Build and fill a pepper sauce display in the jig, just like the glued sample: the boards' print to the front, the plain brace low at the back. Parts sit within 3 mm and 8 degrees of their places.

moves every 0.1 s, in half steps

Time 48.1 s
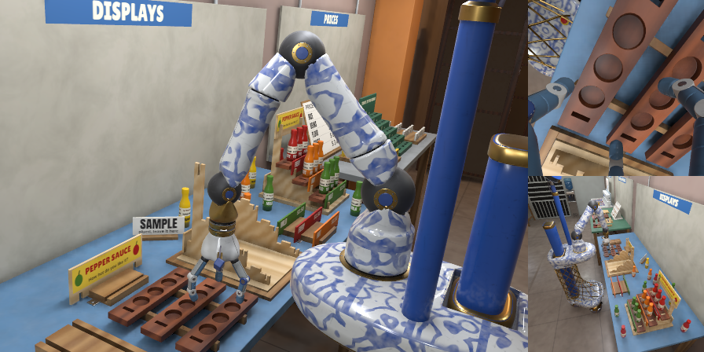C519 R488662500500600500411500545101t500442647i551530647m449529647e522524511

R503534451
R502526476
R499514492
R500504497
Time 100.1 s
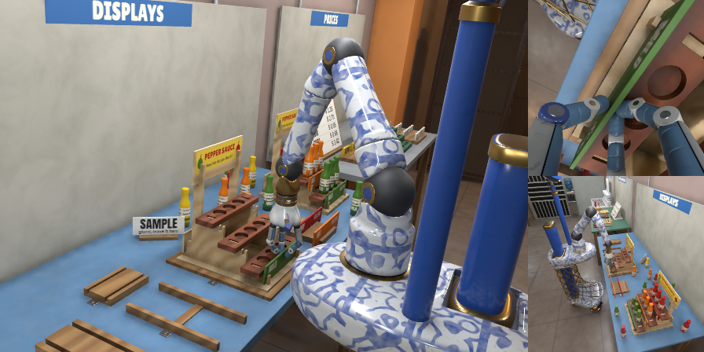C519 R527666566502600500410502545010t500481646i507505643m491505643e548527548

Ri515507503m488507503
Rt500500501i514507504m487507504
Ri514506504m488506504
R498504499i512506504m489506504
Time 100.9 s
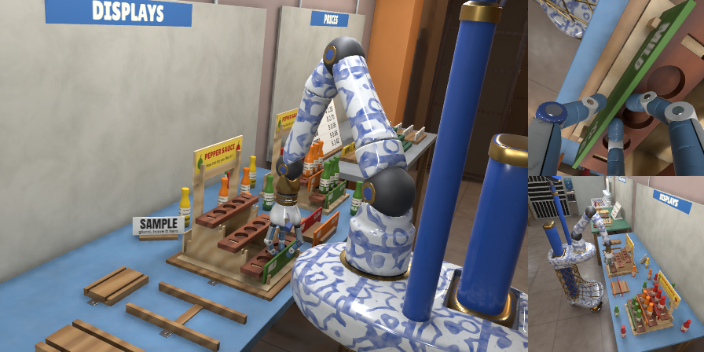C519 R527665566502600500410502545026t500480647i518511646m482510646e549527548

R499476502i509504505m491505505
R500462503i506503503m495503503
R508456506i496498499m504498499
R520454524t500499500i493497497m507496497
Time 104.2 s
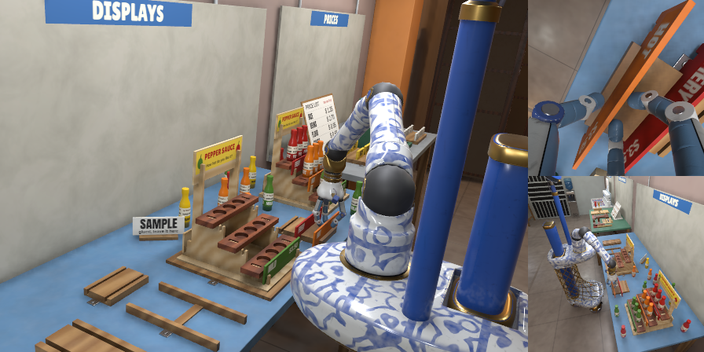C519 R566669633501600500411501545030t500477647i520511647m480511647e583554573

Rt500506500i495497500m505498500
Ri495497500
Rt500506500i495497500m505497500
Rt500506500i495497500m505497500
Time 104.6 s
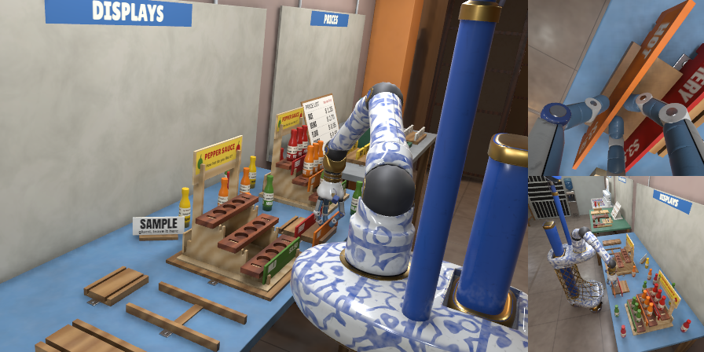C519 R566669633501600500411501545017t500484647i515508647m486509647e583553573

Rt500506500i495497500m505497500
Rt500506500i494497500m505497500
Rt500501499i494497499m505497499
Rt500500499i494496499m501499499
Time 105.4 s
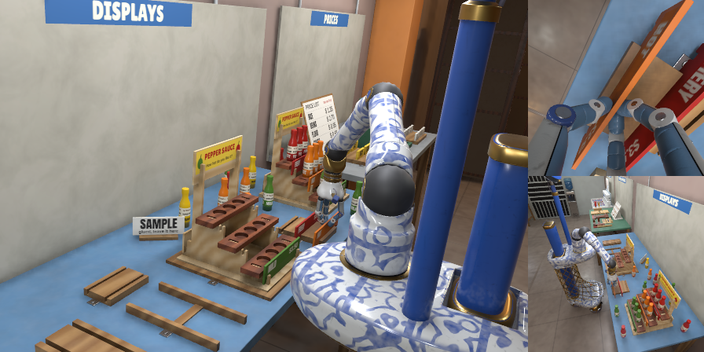C519 R566669633501600500411501545003t500487647i505505646m493505645e583553573

Rt500528481i470481471m530482473
Rt500527482i472482473
Ri472482473
hold
hold
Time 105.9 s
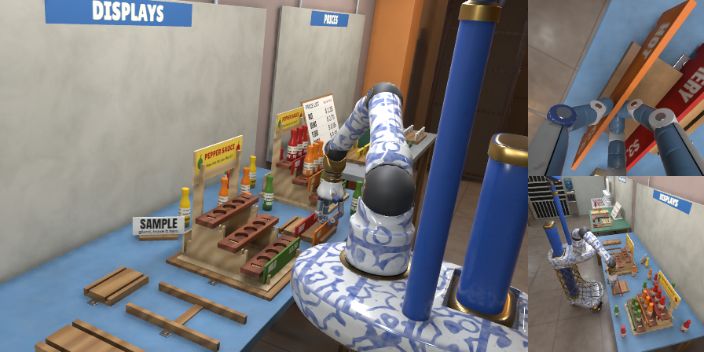C519 R566669633501600500411501545001t500489646i504505645m494505645e583553573

R500478500
R498456499
R490436487
R480426471
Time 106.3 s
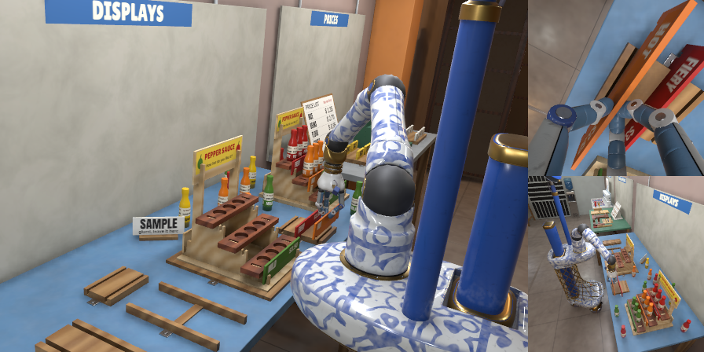C519 R565659632501600500411501545001t500489646i504505645m494505645e582548570

R466424450
R454430432
R445440422
R439446420
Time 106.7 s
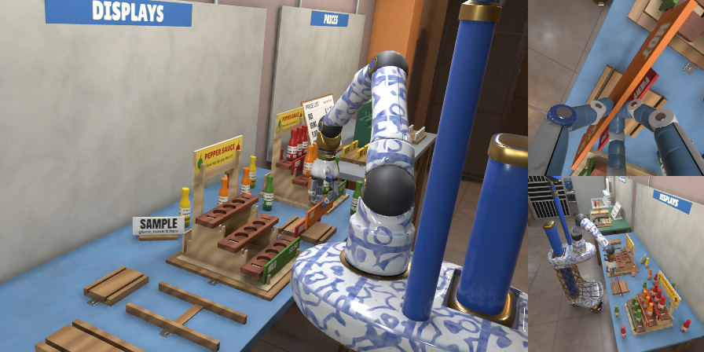C519 R555645618501600501411500545001t500489646i504505645m494505645e579533560

R432458419497500497500
R426470420
R420482420
R419490419
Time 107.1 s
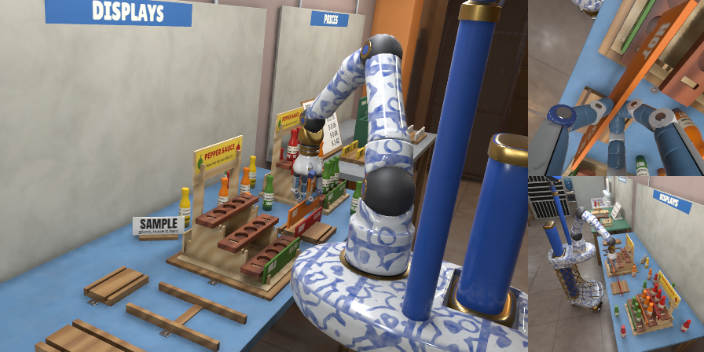C519 R540640601502600500411502545001t500489646i504505645m494505645e571523550

R419496419497500500500
R420498420e467486474
R420500420e468490476
R422502421
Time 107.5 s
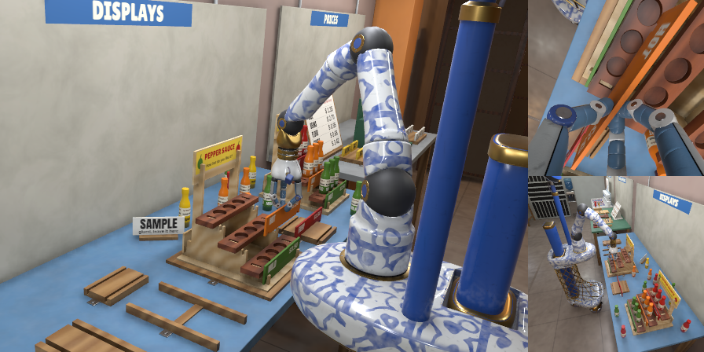C519 R524639585502600500411502545001t500489646i504505645m494505645e563520544

R430504431498500499500
R441506442
R461510463
R477512481
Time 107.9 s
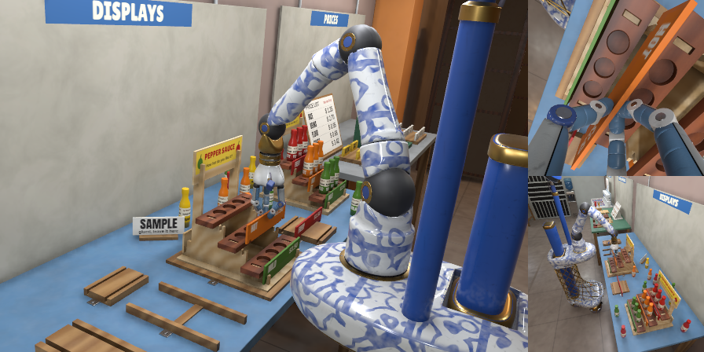C519 R513641574503600499411503545001t500489646i504505645m494505645e556519540

R491510495
R497504500
hold
hold
R492504507500498500500
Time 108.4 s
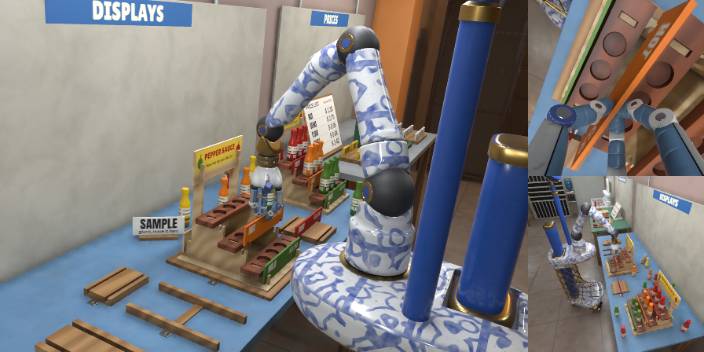C519 R512642574503600499411503545001t500489646i504505645m494505645e555520541

R485510509501498498500
R487518507
R495522503
R500520500
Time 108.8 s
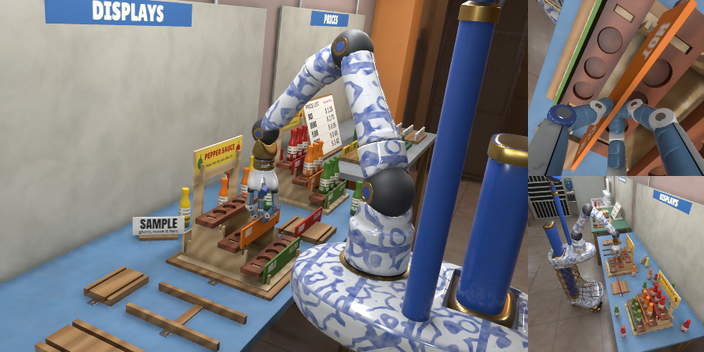C519 R510645575504600499410504544001t500489646i504505645m494505645e552522544

R500520500
R500520500
R500524500
R500528500
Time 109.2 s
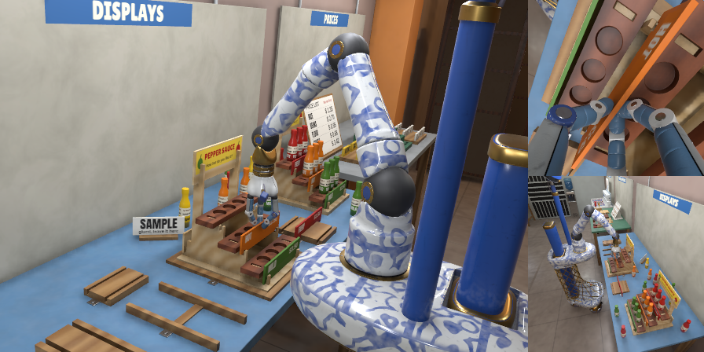C519 R510650575503600499410503544001t500489646i504505645m494505645e551525546

R500528500
R500518500
Rm528483475
hold
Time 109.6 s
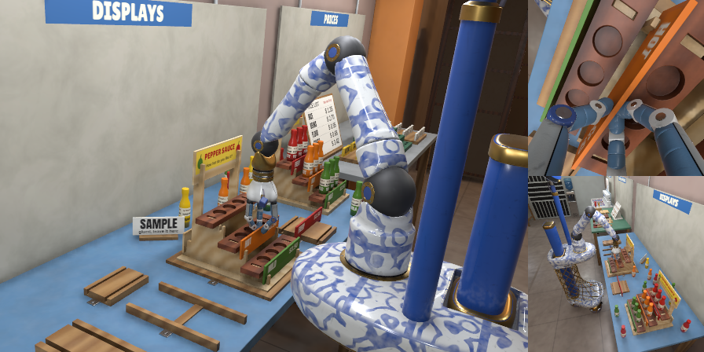C519 R510653575503600500410503544000t500489646i504504645m494504644e549526547

hold
Rt500514493i485490489m516490489
Rt500499500i499500500m501500500
Ri501500500m499500500
Rt500499499i501501500m499501500
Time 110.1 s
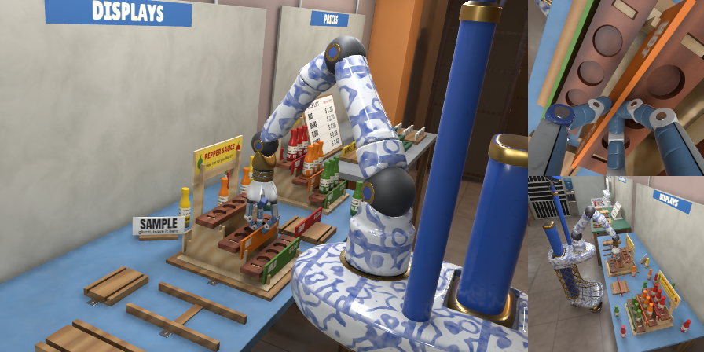C519 R510653575503600500410503544003t500486647i505504645m493504645e549526547

Rt500500499i502502500m498502500
Rt500499499i503502500
Rt500494500i510505502m492505502
Rt500493500i511505503m490506503
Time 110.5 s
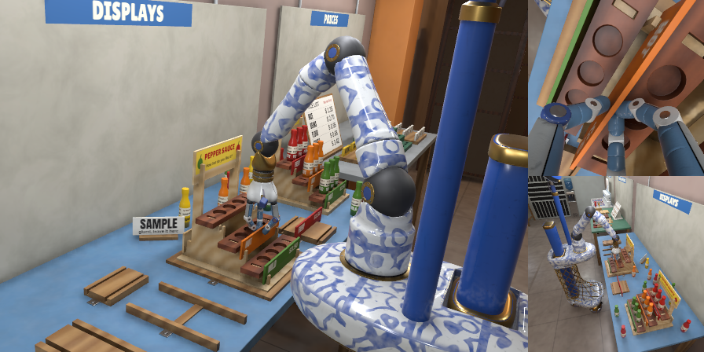C519 R510653575503600500410503544007t500483646i506505643m493505643e549526547

Ri512506504m487507504
Rt500499500i512506504m487507504
Rt500502500i513506505m487507505
Ri513506505m487507505
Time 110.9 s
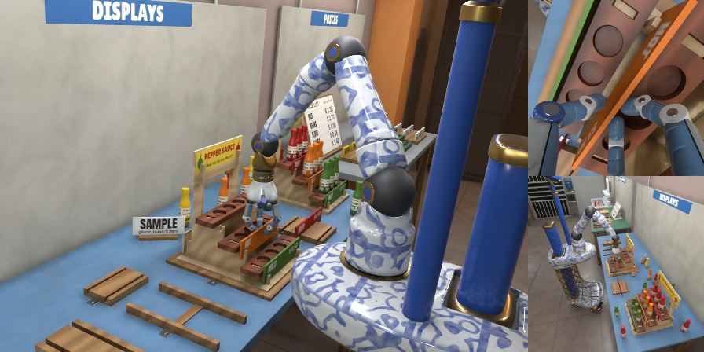C519 R510653575503600500410503544019t500479646i512508644m486508644e549526547

Ri513506505m488506505
Ri513506505m488506505
Ri513506505m488506505
R500496500i513506505m488506505
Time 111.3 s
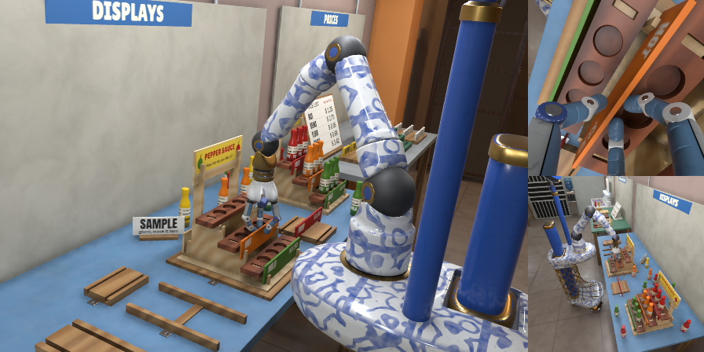C519 R510653575503600500410503544023t500480646i516510645m483510646e549526547

R500478500
R502466504m492504503
R504464508i497499499m504498499
R514472524502500501500i492496497m509496497
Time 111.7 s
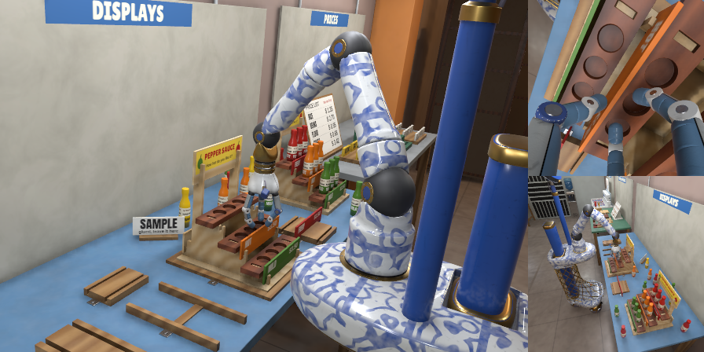C519 R510647577503600500410503544036t500480646i525514649m475514649e552523545

R528478548502500504500i491496497m509495497
R543480571502500504500t500499500m505497498
R553480587502500504500e548508526
R557482595502500504500i499500500
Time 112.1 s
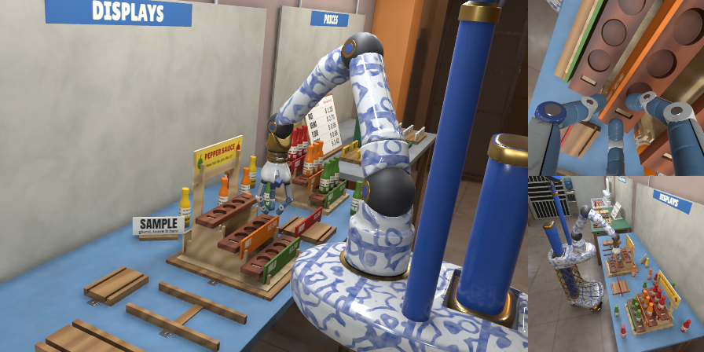C519 R519642592500600501410500544026t500479646i518510646m482510647e559523548

R560484597503500505500
R563490597502500504500t500499500i501500500m499501500
R566494597502500504500
R567504595502502501500t500498500i502501500
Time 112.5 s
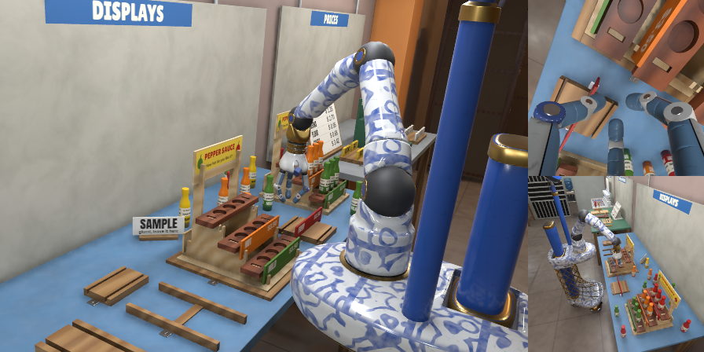C519 R533640612497600501410497544027t500478646i519511646m481511647e568528555

R568514591501502498500
R568528588498500496500
R563540587498500496500
R554554582498502496500
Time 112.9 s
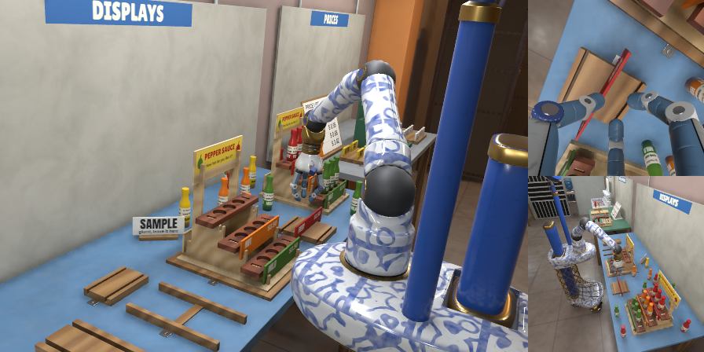C519 R546647631499600499411499545030t500477646i520511647m481511647e573540565

R543566574
R529566557
R515558535
R504540514
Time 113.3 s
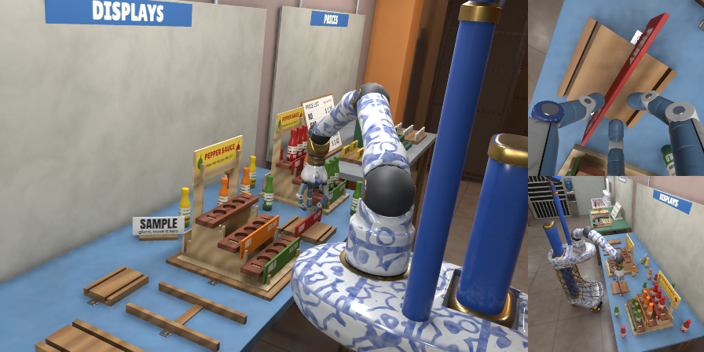C519 R552660641500600499411500545030t500477646i520512647m481511647e574555574

R499520504
hold
R498500499501500498500
hold
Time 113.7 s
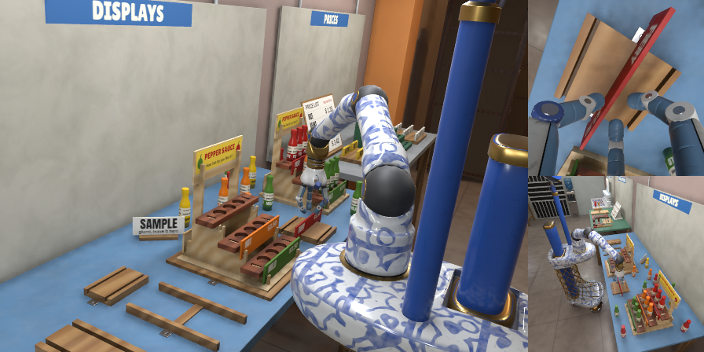C519 R552661641500600500411501545030t500477646i520511647m481511647e574556575

hold
hold
R500516500e506512505
R499532502
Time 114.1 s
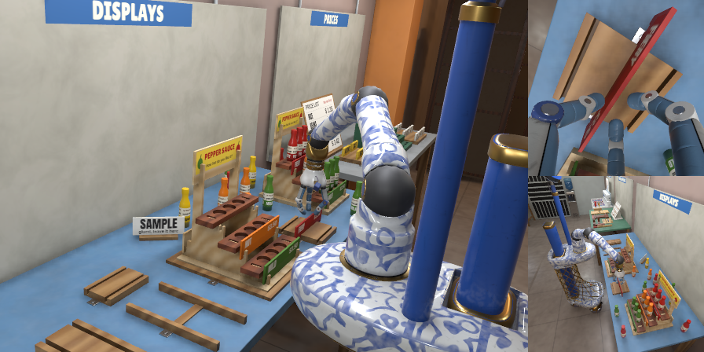C519 R552663641501600500411501545030t500477646i520512647m481511647e574557575

R499538502
R498532499
R498520499
hold
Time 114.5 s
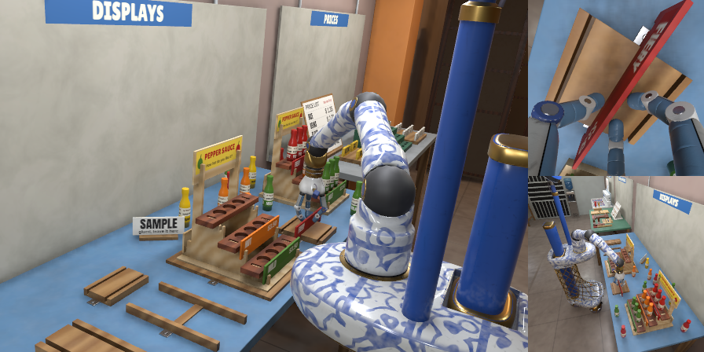C519 R551669641501600500411501545030t500477646i520512647m481511647e574561577

hold
Rt500502500i498499500m503498500
Rt500505500i496498500m504497500
Rm504497500
Rt500505500i496497500m505497500
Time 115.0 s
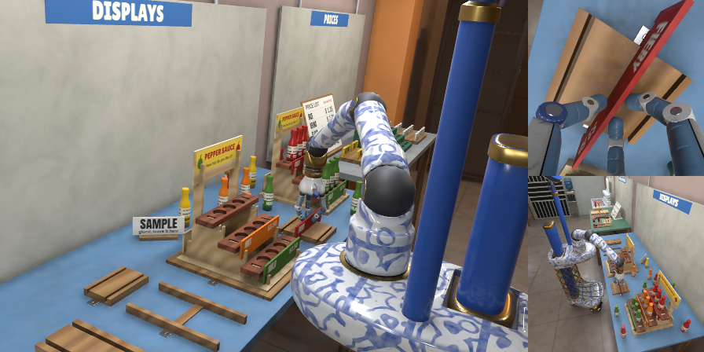C519 R551669641501600500411501545022t500481646i517510647m484509647e574561577

Rt500505500i496497500m505498500
Rt500505500i496497500m505498500
Rt500505500i495498500m505497500
Rt500505500i495498500m505497500
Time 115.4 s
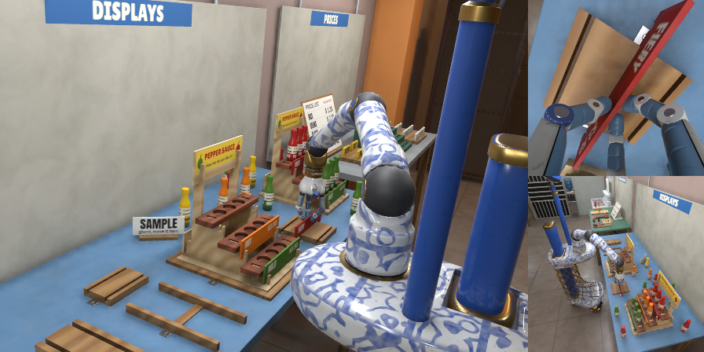C519 R551669641501600500411501545012t500486647i513507647m489507647e574561577

Rt500499500i495497500m501499500
Rt500499500i495497500
Ri495496499
Ri494496499
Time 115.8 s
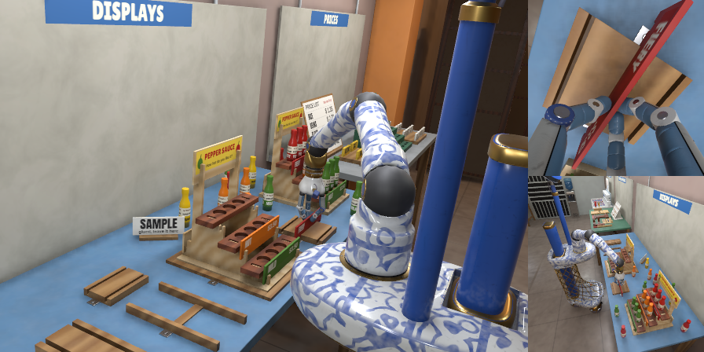C519 R551669641501600500411501545008t500485647i508505647m490506647e574561577

Rt500511495i488492492m513492492
Rt500521488i477486481m525485481
Rt500528482i471482471m532481472
Rm530483473
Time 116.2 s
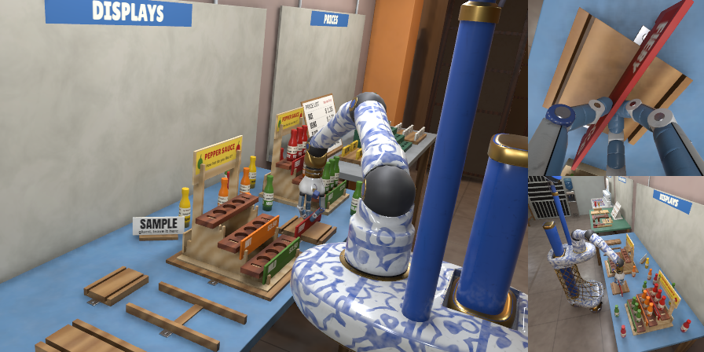C519 R551669641501600500411501545001t500488646i504504646m494504645e574561577

hold
Rm529483474
hold
R500496500
R500478500
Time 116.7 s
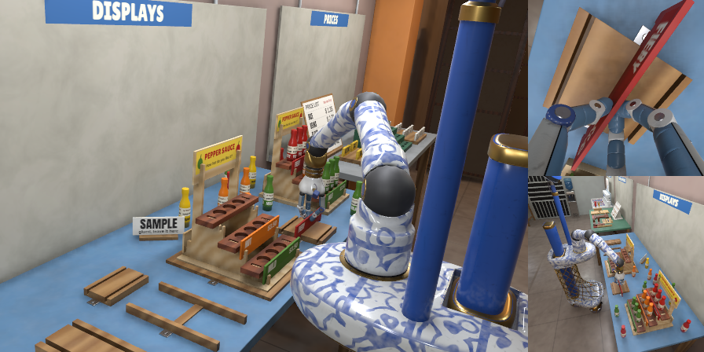C519 R551668641501600500411501545000t500488646i504504645m494504645e574561577

R498458499
R491438492
R480426486
R465416477
